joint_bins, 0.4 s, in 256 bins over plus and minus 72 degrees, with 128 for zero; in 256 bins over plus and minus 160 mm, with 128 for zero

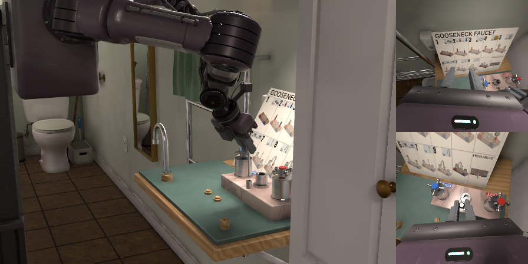R joints 78 46 -101 113 -42 -41 -58, 526 -92 167, 58 19 -79, 31 -95 0, 13. L joints 104 49 -98 111 -62 -22 -44, 598 147 351, 65 -13 -75, -20 -98 -1, 34. Torso joints 882. Base. Camera -127 -1214 522, 40 89 -23, 91 -41 -1

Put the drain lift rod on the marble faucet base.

128 128 128 128 128 128 128 0 128 128 128 128 128 128 128 78 128 128 128 128
